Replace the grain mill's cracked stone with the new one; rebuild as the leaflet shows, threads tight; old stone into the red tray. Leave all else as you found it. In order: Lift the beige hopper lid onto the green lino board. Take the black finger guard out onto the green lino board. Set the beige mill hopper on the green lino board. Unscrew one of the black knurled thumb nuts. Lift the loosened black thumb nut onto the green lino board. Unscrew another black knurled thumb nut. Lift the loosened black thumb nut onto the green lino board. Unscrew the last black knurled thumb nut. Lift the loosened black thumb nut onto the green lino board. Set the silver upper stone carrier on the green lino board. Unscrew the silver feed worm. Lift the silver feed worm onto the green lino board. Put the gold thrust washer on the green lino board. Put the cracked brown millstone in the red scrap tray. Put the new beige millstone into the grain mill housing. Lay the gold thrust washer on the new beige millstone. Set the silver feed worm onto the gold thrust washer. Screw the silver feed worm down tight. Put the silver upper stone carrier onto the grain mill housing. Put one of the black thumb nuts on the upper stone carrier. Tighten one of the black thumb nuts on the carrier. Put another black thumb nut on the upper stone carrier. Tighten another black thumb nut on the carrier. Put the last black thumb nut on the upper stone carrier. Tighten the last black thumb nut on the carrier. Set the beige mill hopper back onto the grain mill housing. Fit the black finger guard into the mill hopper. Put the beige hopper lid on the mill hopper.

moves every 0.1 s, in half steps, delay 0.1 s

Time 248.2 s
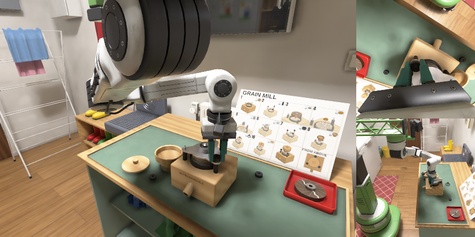C522 R526588380500600500403500523024e441529389

R499500498502618499500e530458533
R499500498502614499500
R499500498502614499500
R499500498502616499500
R499500498500616500500
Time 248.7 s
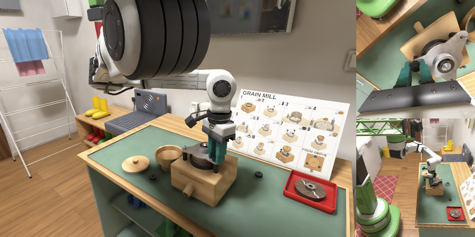C522 R526588381500600500473500596024e443516395

R500500497500614500500
R500500497500612500500e528494517
R499500498500610500500
R499500498502608499500e523506510
R499500498500596500500e519522506
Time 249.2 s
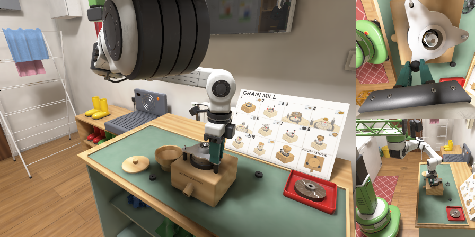C522 R526588381500600500568500573024e444509398

R500500497500584500500
R500500497502576499500e521504512
R500500497500574500500e521508512
R499500498500574500500e516524505
R499500498500572500500
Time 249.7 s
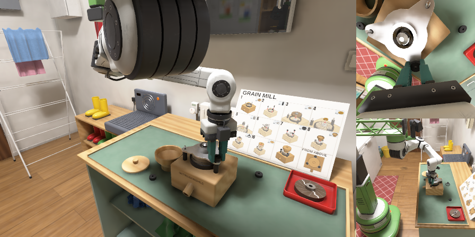C522 R526588381500600500600500508024e444510397

R498500497500556500500
R498500497500538500500
R499500496500530500500e520512510
R498500497500494500500e522512509
Re522512509
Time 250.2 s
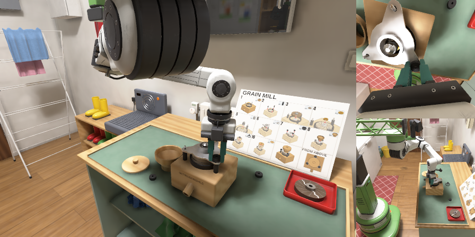C522 R526588381500600500595500469024e445509398

hold
hold
hold
R498500497500498500516
hold
hold
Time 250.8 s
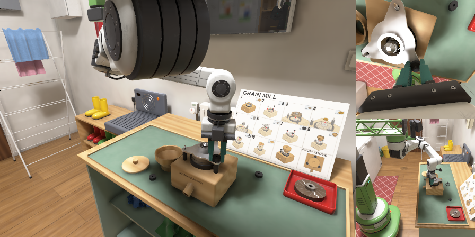C522 R526588381500600500597500476029e445508398

hold
hold
hold
R499494498e520516507
R500468497e514526502
R506450501500494500500e518524504
